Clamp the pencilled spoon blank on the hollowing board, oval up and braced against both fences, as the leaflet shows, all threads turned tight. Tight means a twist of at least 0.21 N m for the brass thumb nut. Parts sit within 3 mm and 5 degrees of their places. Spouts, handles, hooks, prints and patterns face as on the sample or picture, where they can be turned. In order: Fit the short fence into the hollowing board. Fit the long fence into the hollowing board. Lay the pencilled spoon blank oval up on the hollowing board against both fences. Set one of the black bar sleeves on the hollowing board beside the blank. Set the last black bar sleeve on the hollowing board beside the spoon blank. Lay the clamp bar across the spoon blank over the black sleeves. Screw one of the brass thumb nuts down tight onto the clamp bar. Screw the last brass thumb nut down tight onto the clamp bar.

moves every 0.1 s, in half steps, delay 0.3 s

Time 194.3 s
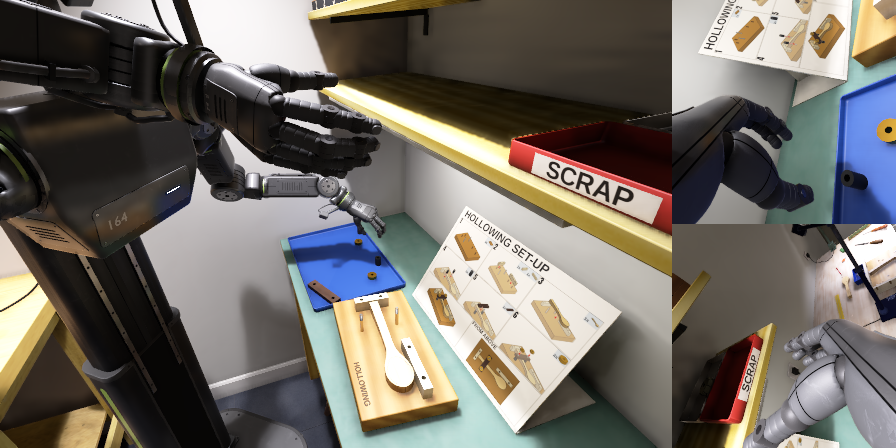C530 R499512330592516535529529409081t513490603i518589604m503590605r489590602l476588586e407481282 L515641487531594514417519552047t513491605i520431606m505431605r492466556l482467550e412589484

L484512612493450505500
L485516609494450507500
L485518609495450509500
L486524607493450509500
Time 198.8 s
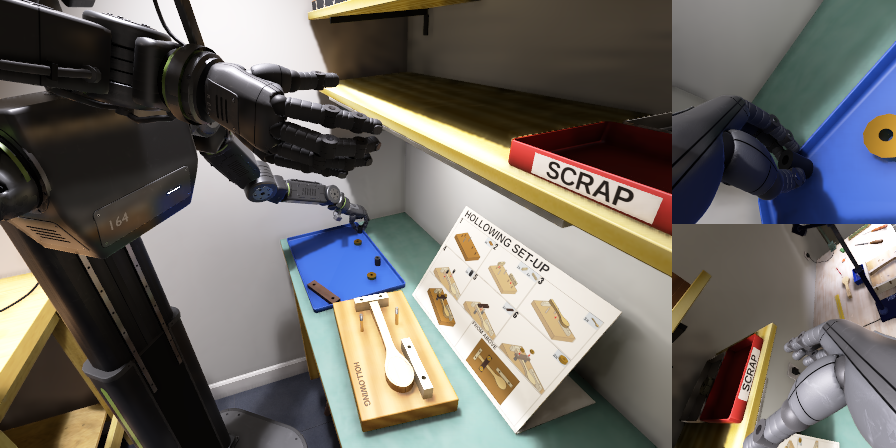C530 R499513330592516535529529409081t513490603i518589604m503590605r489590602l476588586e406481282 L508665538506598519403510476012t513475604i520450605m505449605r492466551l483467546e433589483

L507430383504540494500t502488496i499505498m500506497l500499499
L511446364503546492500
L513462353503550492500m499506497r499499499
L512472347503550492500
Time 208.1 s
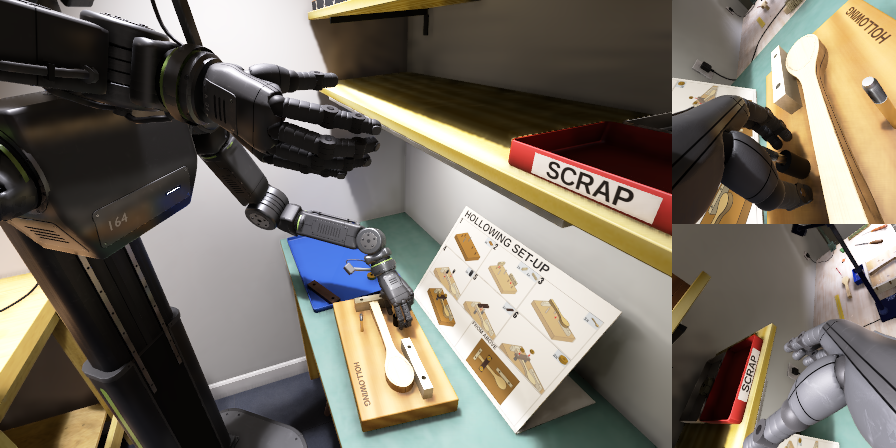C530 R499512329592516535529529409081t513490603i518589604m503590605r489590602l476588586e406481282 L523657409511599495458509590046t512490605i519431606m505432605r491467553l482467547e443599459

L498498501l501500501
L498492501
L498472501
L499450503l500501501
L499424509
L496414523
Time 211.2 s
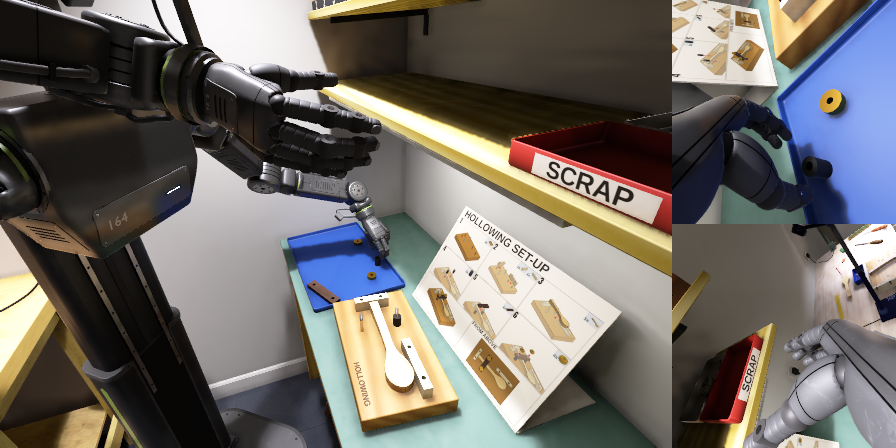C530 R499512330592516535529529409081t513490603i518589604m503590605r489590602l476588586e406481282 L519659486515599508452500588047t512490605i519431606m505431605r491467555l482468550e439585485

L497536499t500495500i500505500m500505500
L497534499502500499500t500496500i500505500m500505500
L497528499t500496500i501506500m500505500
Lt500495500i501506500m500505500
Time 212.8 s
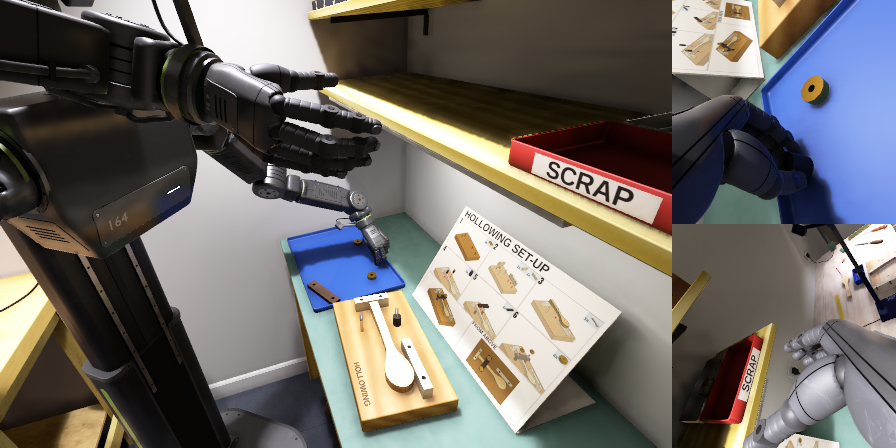C530 R499512330592516535529529409081t513490603i518589604m503590605r489590602l476588586e406481282 L519667486516598509451500587014t512477605i520450606m505450606r491467555l482468550e443587481

L498480501t502489497l501500498
L499458498i498507498m500504498r500500498
L495434487500502500500r500500498l500500498
L490416470499506498500t502489497i498508497r500500498l500500498
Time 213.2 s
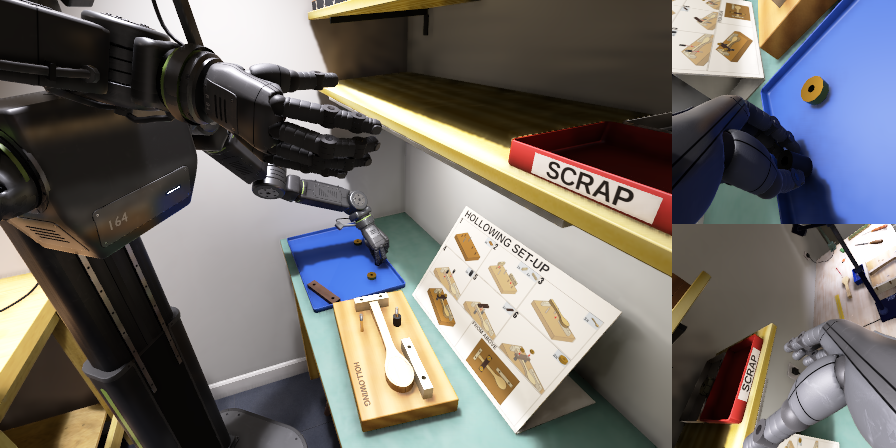C530 R499512330592516535529529409081t513490603i518589604m503590605r489590602l476588586e406481282 L519667486516598509451500587012t512475605i521450606m505450605r492467553l483468548e443587481

L483410440500514496500t502487497m499505498r500500498
L475410411502522493500t502486496i498509497r500500498l500499498
L469424383503528490500r500499498
L464438366502532488500
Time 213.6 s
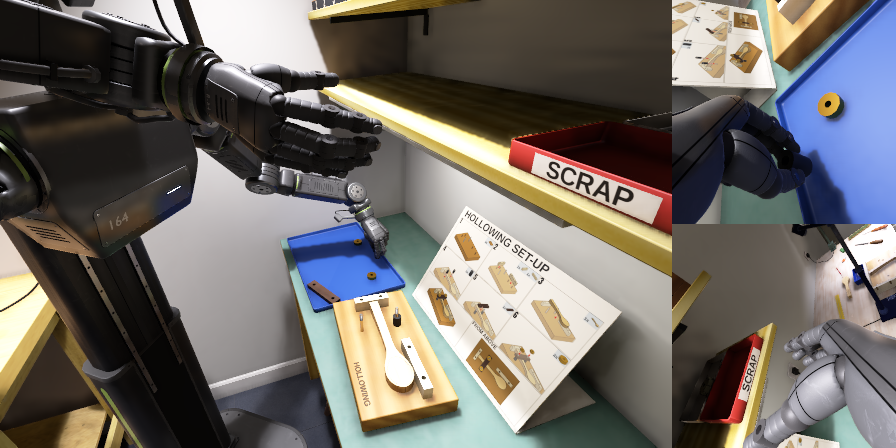C530 R499512330592516535529529409081t513490603i518589604m503590605r489590602l476588586e406481282 L519657484516598509453500588012t512475605i520450606m506450605r492467551l482467546e438586485

L462452356500532489500l500499499
L461462352499534492500
L462468349496534495500r500499499l500499499
L462470349496534500500
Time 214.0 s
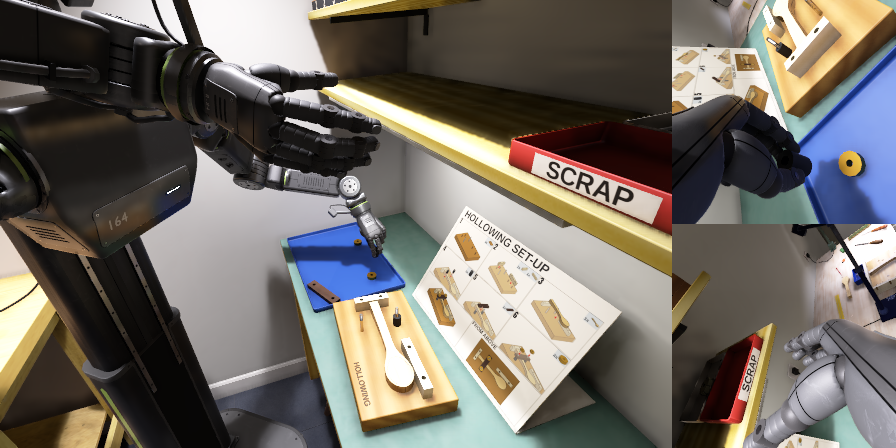C530 R499512330592516535529529409081t513490603i518589604m503590605r489590602l476588586e406481282 L515646466522597508466500594012t512475605i520450606m505450605r492466549l482466544e429584490

L464470349495534504500
L465472351497534508500e539526463
L465476352500532511500t501487496r500499499e548530453
L467482356501532513500e553532444
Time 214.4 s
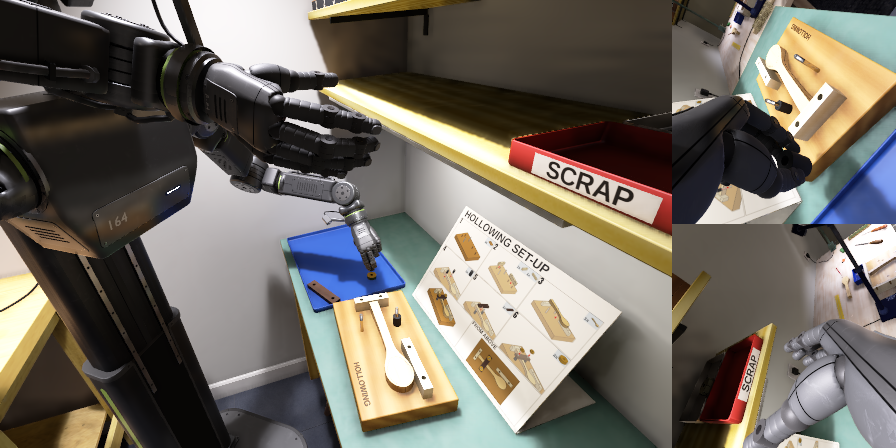C530 R499512330592516535529529409081t513490603i518589604m503590605r489590602l476588586e407481282 L509641443525597503483501599012t512475605i520450606m505450605r492465548l482465543e427585488

L469492368502528510500
L472504386501524508500
L479518414
L485528441501508502500
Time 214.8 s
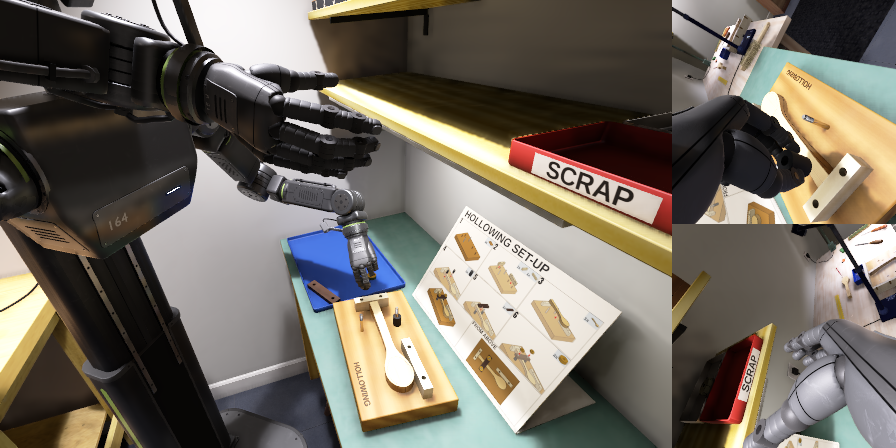C530 R499512329592516535529529409081t513490603i518589604m503590605r489590602l476588586e406481282 L503637417519598499502500600011t512474605i520450606m505450605r492465547l482465543e436590480

L491524467
L494514485
hold
hold
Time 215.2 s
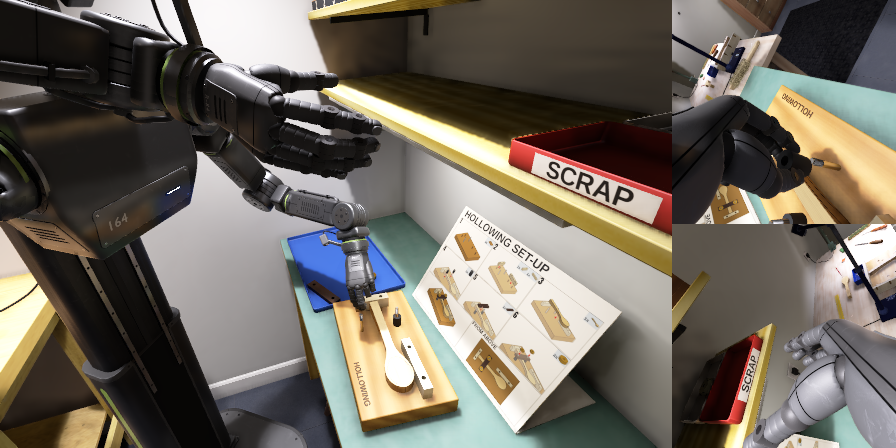C530 R499513329592516535529529409081t513490603i518589604m503590605r489590602l476588586e406481282 L501640406517599499508500600011t512474605i520450606m505450605r492465547l482465543e439593474

hold
L498500501498500501500
L501500502495500509500
L501502504493500516500
L501504504493500516500
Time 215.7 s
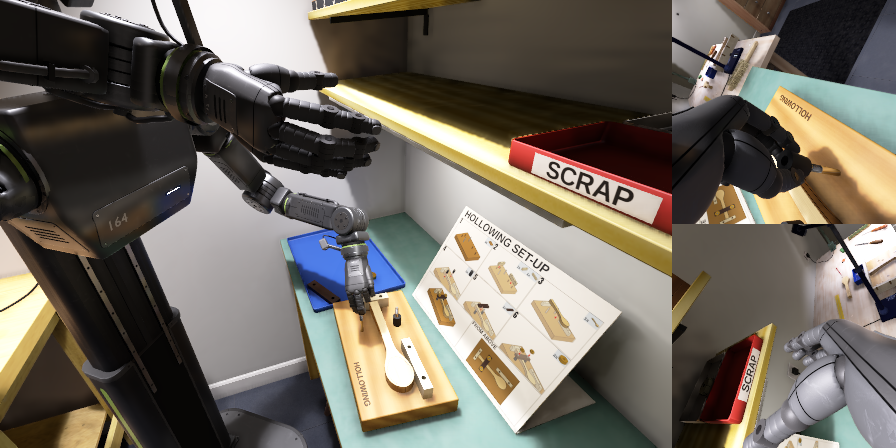C530 R499512329592516535529529409081t513490603i518589604m503590605r489590602l476588586e406481282 L501642405517599499509500600011t512474605i520450606m505450605r492465547l482465543e439594473

L499508503
L498510501
L498512501
L497514499
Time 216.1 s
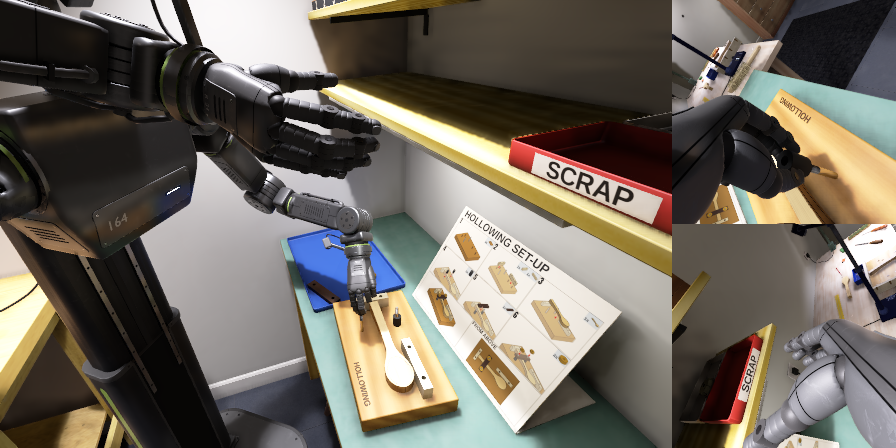C530 R499512329592516535529529409081t513490603i518589604m503590605r489590602l476588586e406481282 L501642405511599496509503600011t512475605i520450606m505450605r492465547l482465543e440594472

L497514499
L497516499
L498514501
L498514501
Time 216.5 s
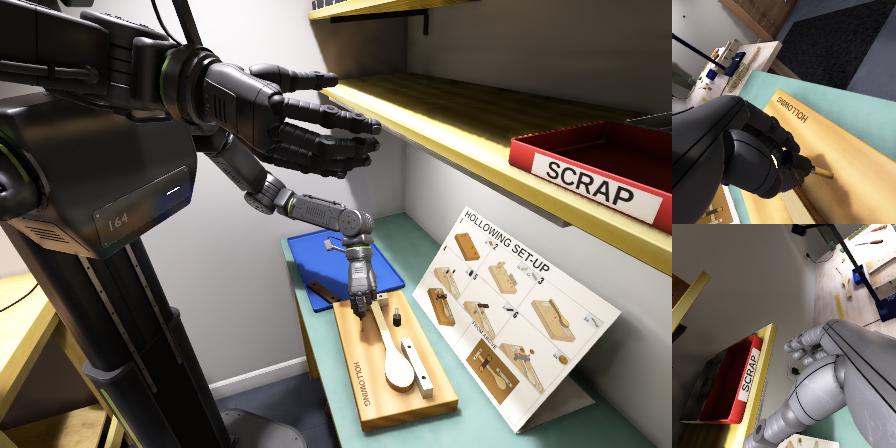C530 R499512329592516535529529409081t513490603i518589604m503590605r489590602l476588586e406481282 L501645405509599495509504600011t512475605i520450606m505450605r492465547l482465543e441594471

L498514501
L498514501
L498514501
L497514499
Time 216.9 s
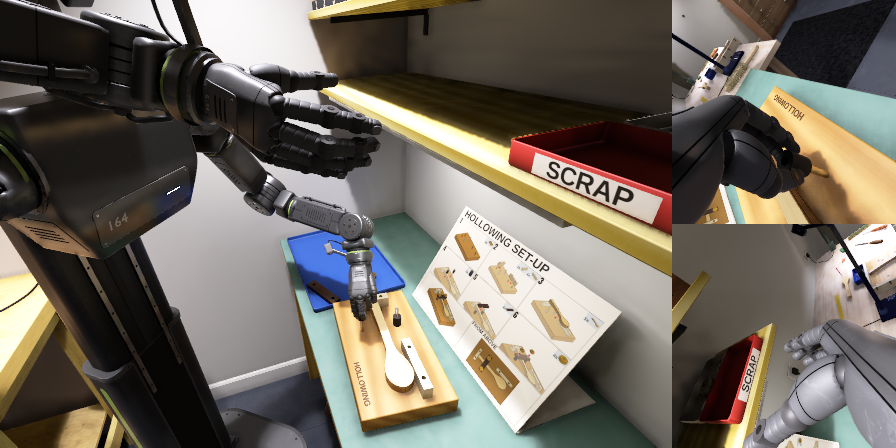C530 R499512329592516535529529409081t513490603i518589604m503590605r489590602l476588586e406481282 L501647405509599495509504600011t512475605i520450606m505450605r492465547l482465543e440595471

L497516499
L498516501
L498514501
L498514501
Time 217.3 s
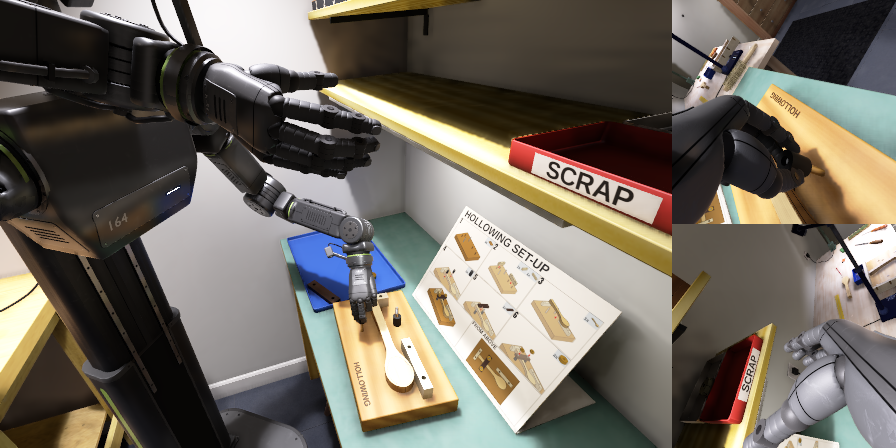C530 R499512329592516535529529409081t513490603i518589604m503590605r489590602l476588586e406481282 L501650405509599495509504600011t512475605i520450606m505450605r492465547l482465543e440595470

L498514501
L498514501
L497514499
L497514499i498510496m500506497r499499500
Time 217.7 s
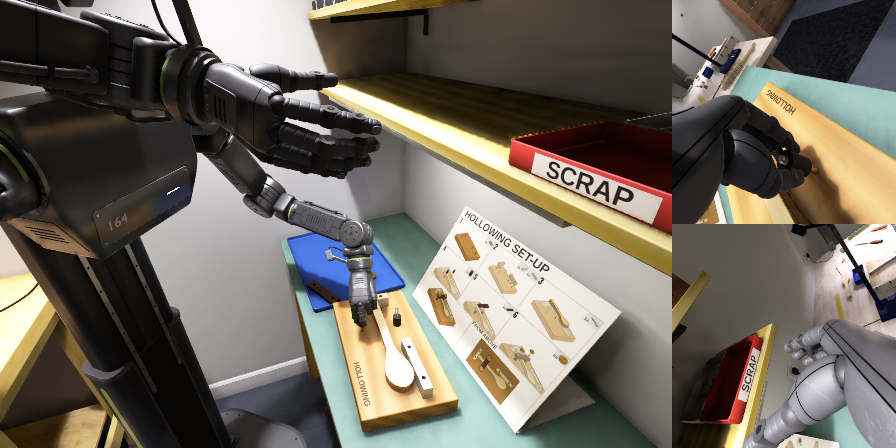C530 R499512329592516535529529409081t513490603i518589604m503590605r489590602l476588586e406481282 L501652405509599495509504600011t512475605i520450606m505450605r492465547l482465543e440596469

L498514501
L498514501
L498514501
L498516501
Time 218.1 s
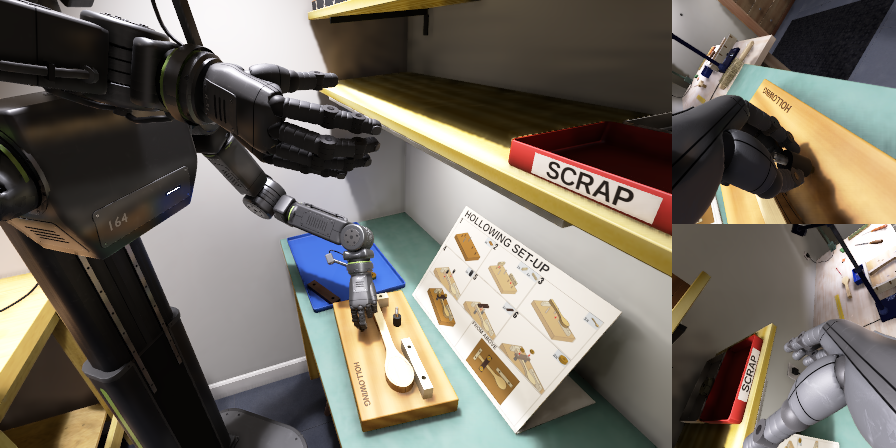C530 R499512329592516535529529409081t513490603i518589604m503590605r489590602l476588586e406481282 L501654405509599495509504600011t512475605i520451606m505451605r492464547l482465543e440596469

L498514501
L498510501
hold
hold
